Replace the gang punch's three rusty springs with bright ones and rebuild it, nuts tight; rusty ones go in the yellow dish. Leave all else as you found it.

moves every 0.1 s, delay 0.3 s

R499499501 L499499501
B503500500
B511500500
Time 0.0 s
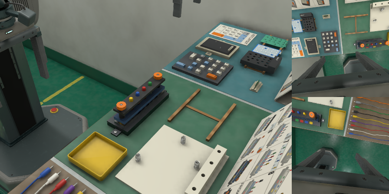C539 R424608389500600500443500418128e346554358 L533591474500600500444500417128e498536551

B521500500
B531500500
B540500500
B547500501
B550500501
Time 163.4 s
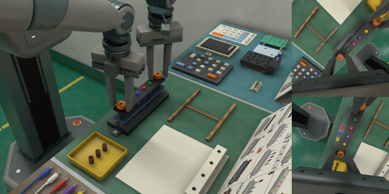C539 R482634404500600500592500461038e423536351 L509634440500600500411500455038e542554518

R499499500500440500500 L499499500500424500500
R499499500500431500500e500516493 L499499500500424500500e497489497
R500499501500426500500 L499499500500425500500
R499499501500425500500 L500499501500425500500e495487496
R499499501500425500500 L499499501500425500500
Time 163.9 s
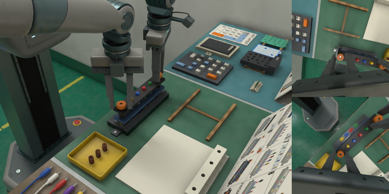C539 R482634404500600500598500520038e423540349 L509634440500600500494500400038e541550517

R499500500500425500500e500516494 L500499501500425500500
R500499500501425500500 L499499501500425500500e495487497
R499500501501424500500 L499499500500424500500
R499499501501424500500 L499499500500424500500
R499499501500424499500e501513496 L499499500500424500500e494485496
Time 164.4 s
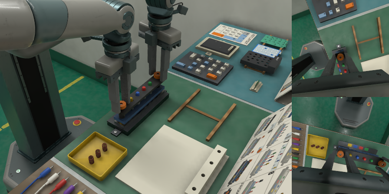C539 R482634403499600500523500597038e423545346 L509634441500600500588500453038e539544516

R500499500500425499500 L499499501500425500500
R500499500500425499500 L499499501500425499500
R499500501500425500500e501513497 L499499501500425499500e492483494
R499499501500425500500 L499499501500425499500
R499499500500425500500 L499499500500425500500
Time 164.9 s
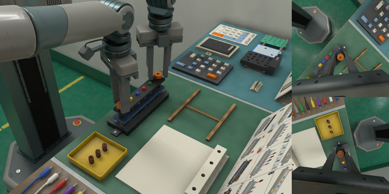C539 R482634403500600500435500576038e423551344 L509634440500600500590500544038e537538515

R499499500500425500500e501511498 L499499501500425500500e490482494
R499499500500425500500 L500499500500424500500
R499500501500424500500 L500499501500424500500
R499500501500424500500e503512499 L500499501500426500500
R500499501500424500500 L499499501500435500500
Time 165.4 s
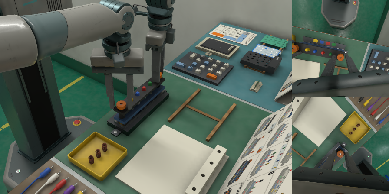C539 R482634403500600501404500472038e423555343 L509634440500600500497500600038e533530513

R500499501500425500500 L499499501500447500500
R499499501500425500500e502510499 L499499501500466500500
R499499500500425499500
R499499500500425499500e501506500
R499500501500428499500
